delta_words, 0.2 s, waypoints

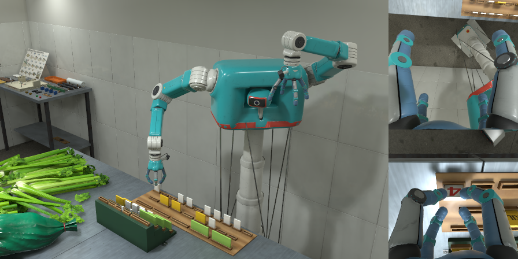R -188 1001 1858, 1 100 -2, 8 -2 -100, 30, tips 0 -21 123, 22 0 123, 0 22 123, -22 0 123. L 365 442 1505, 0 100 0, -99 0 -14, 126, tips 0 73 123, 73 0 123, 0 -73 123, -73 0 123. Base. Camera 1063, 0 36 93, 100 -1 0

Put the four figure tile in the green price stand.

R right 2 down 17 away 2 tipaway 0 close 8t500505500i495500500m500496500r505500500 L right 0 B500500500
